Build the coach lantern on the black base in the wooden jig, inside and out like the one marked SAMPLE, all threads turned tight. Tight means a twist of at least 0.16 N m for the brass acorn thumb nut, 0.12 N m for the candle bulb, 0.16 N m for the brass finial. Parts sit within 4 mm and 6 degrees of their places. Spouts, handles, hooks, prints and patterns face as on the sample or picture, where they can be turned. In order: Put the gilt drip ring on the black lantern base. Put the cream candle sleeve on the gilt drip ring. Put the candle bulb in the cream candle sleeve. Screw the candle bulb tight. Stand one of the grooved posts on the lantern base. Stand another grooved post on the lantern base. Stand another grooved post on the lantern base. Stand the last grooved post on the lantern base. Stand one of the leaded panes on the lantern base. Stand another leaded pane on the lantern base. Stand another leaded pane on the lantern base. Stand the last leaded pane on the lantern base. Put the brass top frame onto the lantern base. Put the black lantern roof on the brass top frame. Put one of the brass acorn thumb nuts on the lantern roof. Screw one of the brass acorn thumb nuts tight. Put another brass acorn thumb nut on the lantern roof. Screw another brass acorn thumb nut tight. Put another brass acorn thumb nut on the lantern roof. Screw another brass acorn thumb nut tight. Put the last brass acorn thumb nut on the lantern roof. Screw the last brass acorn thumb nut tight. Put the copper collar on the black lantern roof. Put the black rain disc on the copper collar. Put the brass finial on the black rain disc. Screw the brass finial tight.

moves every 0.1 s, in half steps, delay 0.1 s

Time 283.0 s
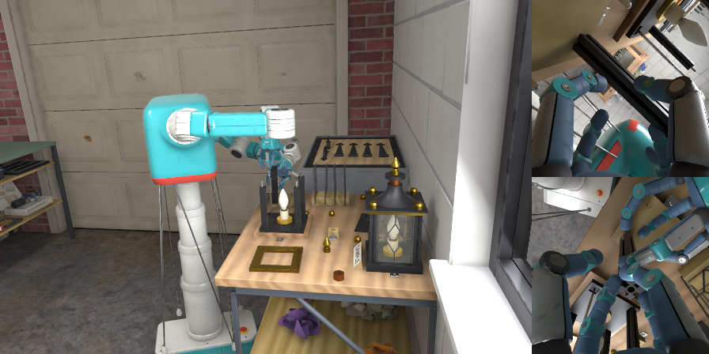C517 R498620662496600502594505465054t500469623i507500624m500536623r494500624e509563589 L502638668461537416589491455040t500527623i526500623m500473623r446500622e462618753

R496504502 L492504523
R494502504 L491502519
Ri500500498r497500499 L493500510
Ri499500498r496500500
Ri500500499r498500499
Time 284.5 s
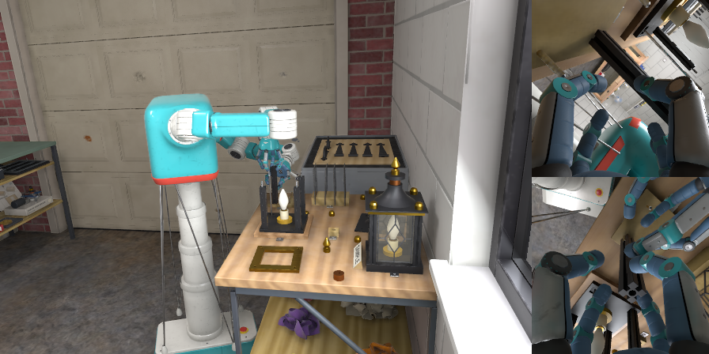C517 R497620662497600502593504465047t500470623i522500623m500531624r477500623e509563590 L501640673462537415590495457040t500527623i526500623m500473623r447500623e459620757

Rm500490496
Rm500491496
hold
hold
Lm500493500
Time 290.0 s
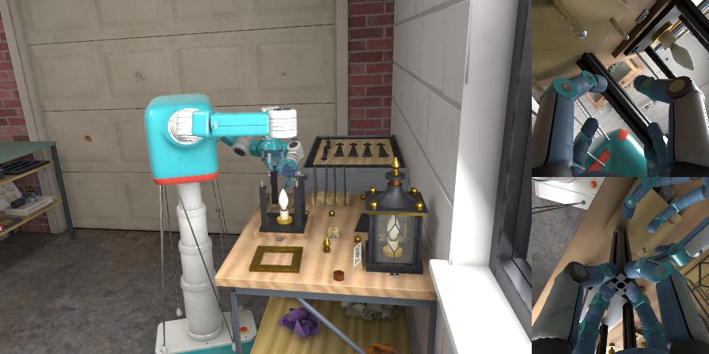C517 R501621661500600499593500464012t500488622i513500622m500514622r487500622e509562590 L508639669466542416593500462057t500527623i526500623m500456623r447500623e465615753

Rt500525481i466500472m500467472r535500470 L493494489
Rt500526480i465500471m500466471r536500469 L495494492
L496496496
hold
hold
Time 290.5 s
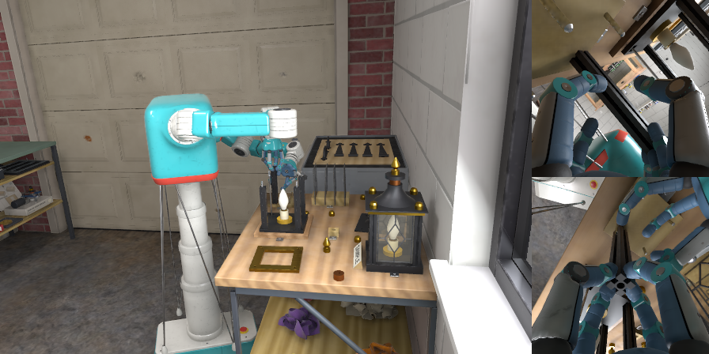C517 R501621661500600499593500464012t500488622i513500622m500513622r488500622e509562590 L508639667466542416593500462057t500527623i526500623m500456623r447500623e465615752

R494494502500492500500 L492498501
R494494504500484500500 L488496503
R494494504500480500500 L486496505
R494494506502480500500 L482498505
R491494507502478500500 L479498506
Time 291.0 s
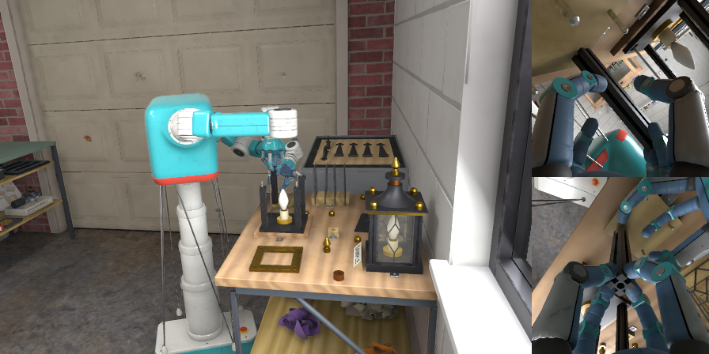C517 R501621661500600499596500473012t500488622i513500622m500514622r488500622e509562590 L506639667467542416593501463057t500527623i526500623m500456623r447500623e464616753

R491494507500476498500 L475498508
R493494508500476498500 L471498508
R493494510500476498500 L467498510
R491494509500476498500 L463496511
R493494512500476498500 L461496511
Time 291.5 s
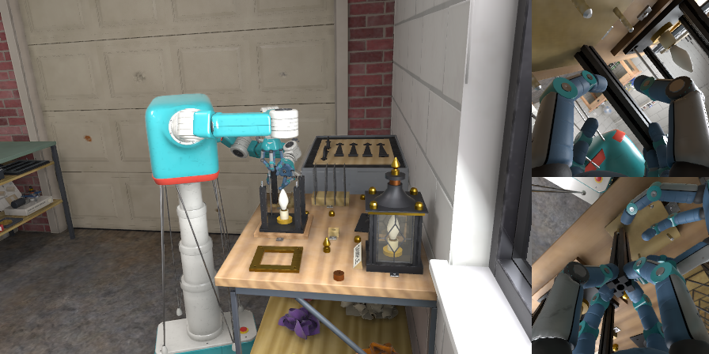C517 R500621661500600499599500490014t500489622i513500622m500516622r486500623e509562591 L506639668469542415594504467057t500527623i526500623m500456623r446500623e462617756

R493494512t500524482m499463470r537500468 L461498511
hold
hold
hold
R491494511502486500500
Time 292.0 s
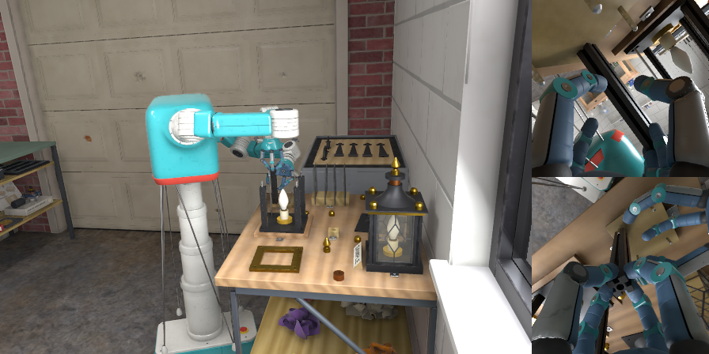C517 R500621662500600499600500496014t500488622i513500622m500516622r486500623e509562592 L505639668469542415595506468057t500527623i526500623m500456623r446500623e461618757

R489492513502480500500 Lr501500500
R485492515502478498500i466500472m499463469r538500466 L467496510
R483492517502478498500m499463469
Rm499463469
R483492515502488500500i466500473m498463469
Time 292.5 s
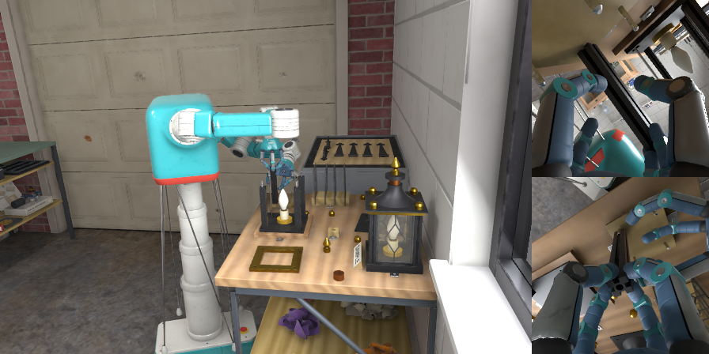C517 R500621662500600499600500507015t500488622i513500622m500516623r485500623e509562592 L505639669469542415595506468057t500527623i526500623m500456623r445500623e461618757

Rt499525481m498462469 Lr501500500
Rm498462469
Rt499525482m498462469
Rt499525482m498462469
Rt499525482m498462469
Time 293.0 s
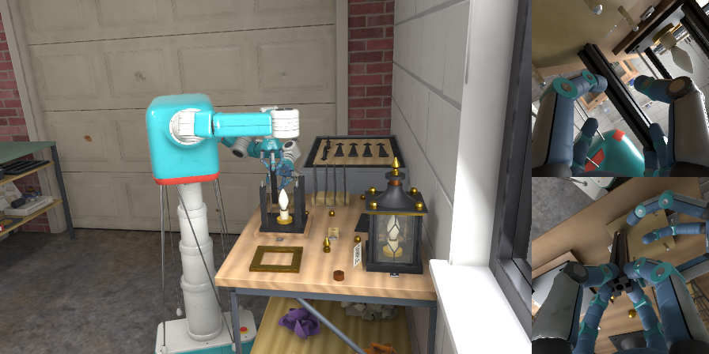C517 R500621662500600499600500508015t500488622i513500622m500516623r485500623e509562592 L505639669469542415595506468057t500527623i526500623m500456623r445500623e461618757

R483494517t499525482m498462469
Rt499525482m497462469
Rt499525482i467501473m497462469r540501465
Rt499525482i467501473m497462469r540501465
Rt499525482i467501473m497462468r540501465
Rt499524482i467501474m497462469r540501465 Lr501500500
